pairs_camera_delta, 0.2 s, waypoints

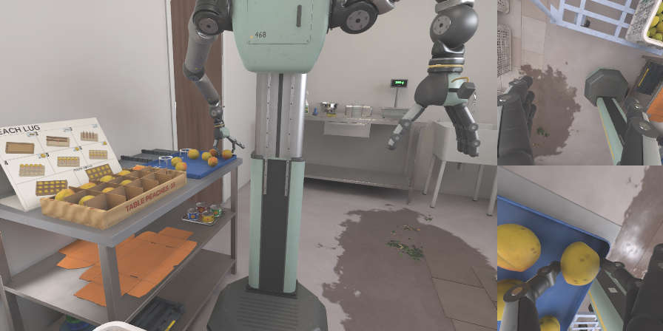R -128 -78 1646, 22 93 30, 97 -25 5, 53, tips 0 -36 145, 23 99 132, 0 34 147, -23 100 132. L 392 -44 617, -2 96 27, -98 -7 17, 126, tips 0 76 145, 23 -74 147, 0 -74 147, -23 -74 147. Base. Camera 421, 2 -96 -27

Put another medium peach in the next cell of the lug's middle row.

R: position x=-1 y=+1 z=+0 rotation rx=+0.0 ry=+0.0 rz=+0.1 grip=-17 thumb thumb_x=+0 thumb_y=+14 thumb_z=-3 index index_x=+0 index_y=-7 index_z=+5 middle middle_x=+0 middle_y=-22 middle_z=-5 ring ring_x=+0 ring_y=-6 ring_z=+5 | L: position x=+0 y=+0 z=+0 | base forward=+0 left=+0 turn_left=+0.0
